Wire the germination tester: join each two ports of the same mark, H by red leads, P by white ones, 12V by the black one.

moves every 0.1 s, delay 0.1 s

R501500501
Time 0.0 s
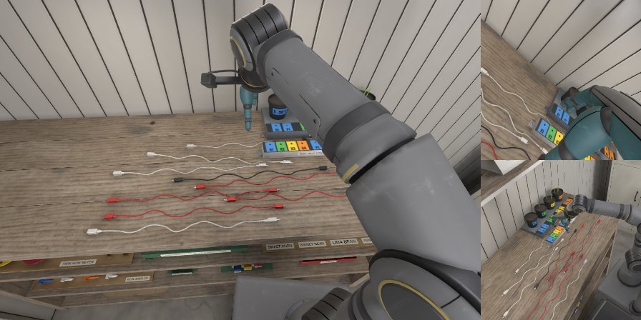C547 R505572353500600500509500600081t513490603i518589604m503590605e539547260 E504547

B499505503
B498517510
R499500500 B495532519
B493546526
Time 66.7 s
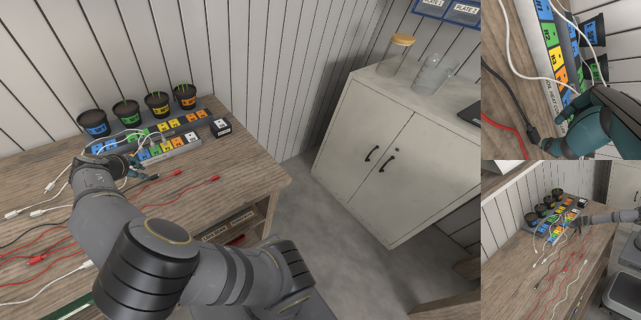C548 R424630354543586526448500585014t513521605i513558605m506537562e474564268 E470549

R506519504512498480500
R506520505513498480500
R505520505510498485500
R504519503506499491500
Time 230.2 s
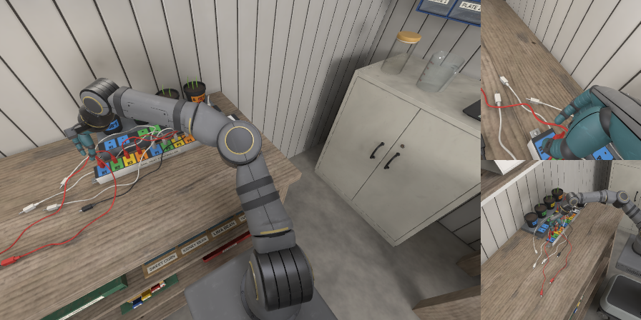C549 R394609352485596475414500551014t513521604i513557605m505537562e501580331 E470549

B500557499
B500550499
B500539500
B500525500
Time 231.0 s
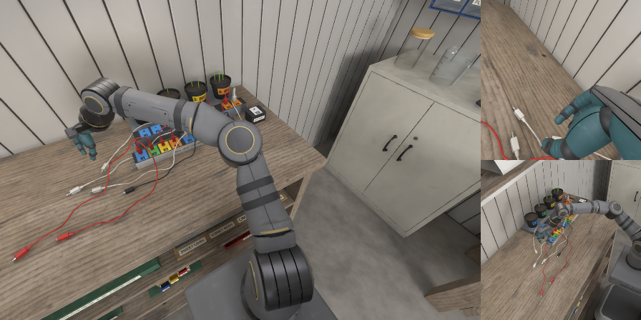C549 R394608352485596475414500551014t513521604i513557605m505537562e499580330 E470549

hold
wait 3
R502496499499501501500
R504490498497503502500
R507480495495505503500
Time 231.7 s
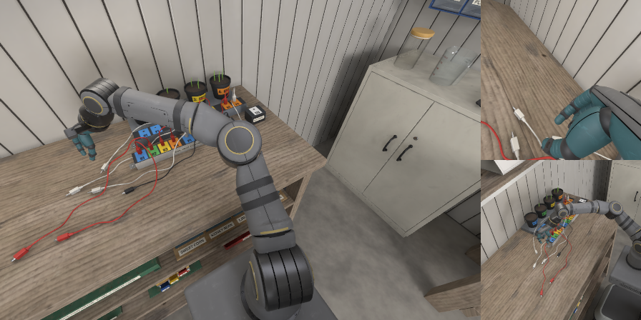C549 R394608352485596474414500551014t513521604i513557605m505537562e499580330 E470549

R510470491492508505500
R513460486489510506500e520479491
R517452480486513507500e525474487
R521448473483516507500e529469482
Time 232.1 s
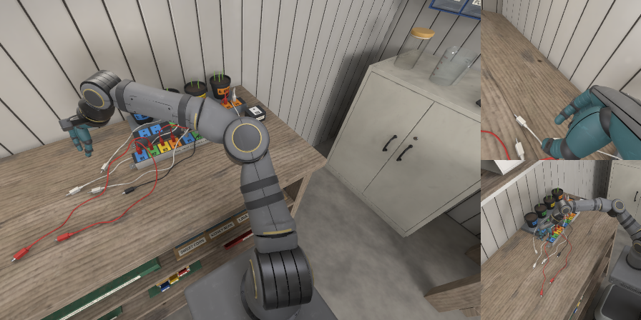C549 R396601349479593469418500557014t513521604i513557605m505537562e503576329 E470549

R523447465480518507500e532467476
R524450457477520506500e533464469
R524457450475523503500e531463462
R522470445474525499500e527463454
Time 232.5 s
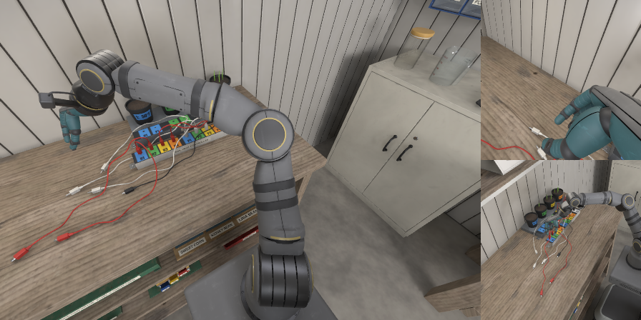C549 R402584339464583457430506571014t513521604i513557605m505537562e512566322 E470549

R520485444477525495500e520464447
R517501449484523491500e511467440
R515515457496518485500e500471435
R514524469512508479500e487477433
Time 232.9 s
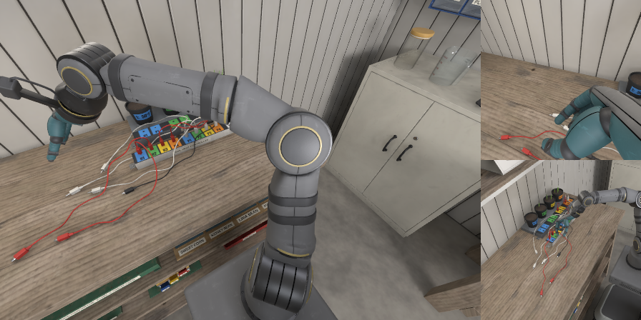C549 R408576321453572449451527583014t513521604i513557605m505537562e520554306 E470549

R515527480528495472500e475483432
R515524491541481464500
R511518499547469458500e453499436
R499514504544464456500e443508444
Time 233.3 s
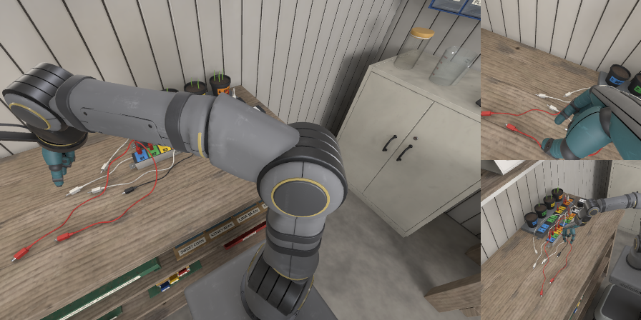C548 R413584314474591468458519589014t513521604i513557605m505537562e514548286 E470549

R482516507535465462500e437516458
R464523510522470472500e435522477
R452532515509475484500e438525495
R447540521500480492500e443527511
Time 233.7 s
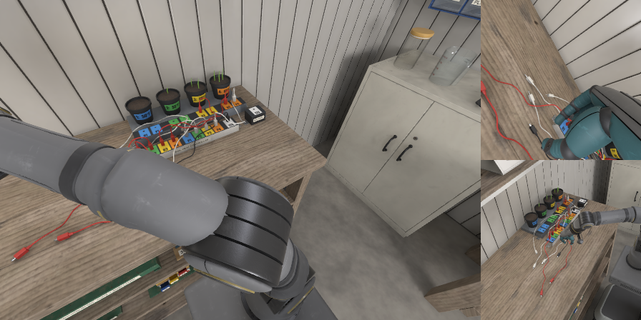C548 R412588316519598508433508574014t513521604i513557605m505537562e496551271 E470549

R448547528494483498500e449528524
R451551535490486501500e455530534
R457552541487488504500e462531542
R464552546486490507500e469532548
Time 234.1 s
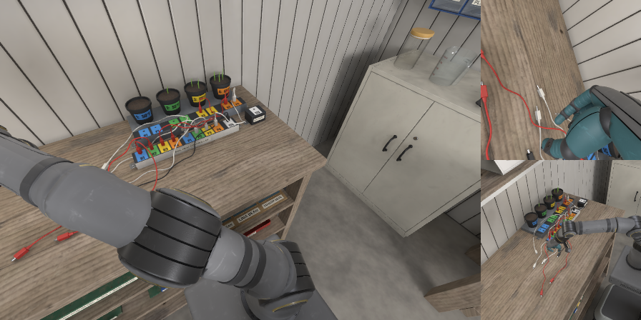C548 R396602323525596510420515558014t513521604i513557605m505537562e479560276 E470549

R472549549485493510500e477531551
R478544552485495512500e485531552
R485537554485498514500e492530552
R490531555486499515500e498529550
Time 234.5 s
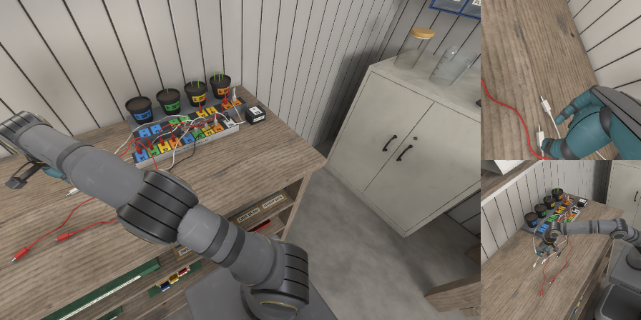C549 R385619337518598497414517548014t513521604i513557605m505537562e470570291 E470549

R496525554487501516500e503527546
R500519551489502516500e506523542
R503514548491503515500
R505510543493504513500
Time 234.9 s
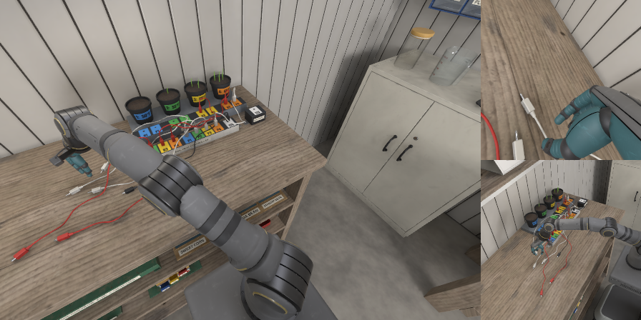C549 R382628353503598483412511546014t513521604i513557605m505537562e469579306 E470549

R506507537494504511500
R506505530495504509500
R506502522497503507500
R504501514
